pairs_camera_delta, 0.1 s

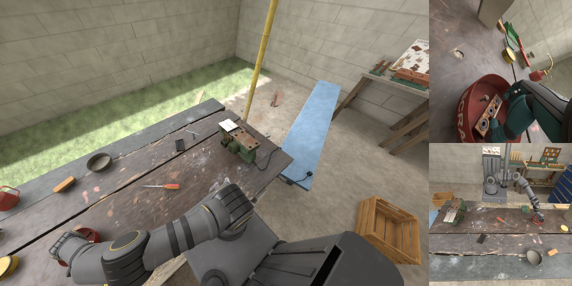R -557 424 593, -1 51 86, -100 3 -2, 28, tips 13 12 91, 13 68 91, 6 36 62. Base. Head -38 52. Camera 1559, 0 -62 -78

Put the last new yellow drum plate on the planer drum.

position x=-1 y=-12 z=-15 grip=+2 thumb thumb_x=+0 thumb_y=-1 thumb_z=+0 index index_x=+0 index_y=+1 index_z=+0 middle middle_x=+0 middle_y=+0 middle_z=+0 | base forward=+0 left=+0 turn_left=+0.0 | head pan=+0.1 tilt=+0.0
